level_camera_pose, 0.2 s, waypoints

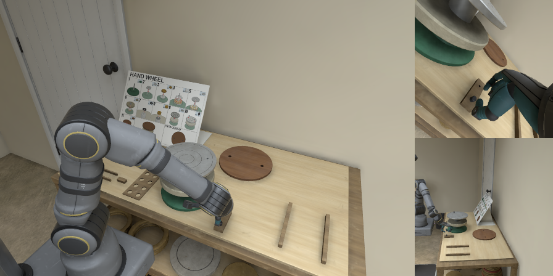R 54 646 540, -1 100 0, 41 0 91, 14, tips 14 21 91, 14 58 92, 5 36 62. Base. Camera 701, 1 55 84, 100 -2 0
R514661385499600500541500591014t500500500i500500500m500500500 B500500500

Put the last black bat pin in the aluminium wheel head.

R514669385500600500541500591014t500499499i500500499 B500501500
